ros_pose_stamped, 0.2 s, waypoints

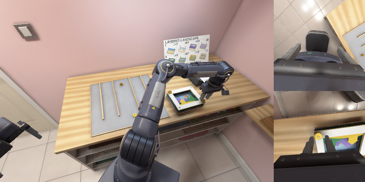R -178 -695 95, 0 0 -100, 77 64 0, 33. L 376 -12 292, 0 0 -100, 0 -100 0, 110. Base. Head -64 48. Camera 4 -74 692, 29 -61 -74, -90 -43 0
right_pose: {position: {x: -0.1778, y: -0.6948, z: 0.0953}, orientation: {x: 0.425, y: 0.905, z: 0.000, w: 0.000}}
right_gripper: {position: 0.0329}
left_pose: {position: {x: 0.3763, y: -0.0121, z: 0.2917}, orientation: {x: -1.000, y: 0.000, z: 0.001, w: 0.001}}
left_gripper: {position: 0.1100}
base: {forward: 0.0000, left: 0.0000, turn_left: 0.000}
head: {pan: -1.126, tilt: 0.833}

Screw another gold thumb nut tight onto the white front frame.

right_pose: {position: {x: -0.1616, y: -0.6826, z: 0.1136}, orientation: {x: 0.386, y: 0.923, z: 0.000, w: 0.000}}
left_pose: {position: {x: 0.3765, y: -0.0123, z: 0.2917}, orientation: {x: -1.000, y: 0.000, z: 0.000, w: 0.001}}
base: {forward: 0.0001, left: 0.0000, turn_left: 0.000}
head: {pan: -1.123, tilt: 0.834}
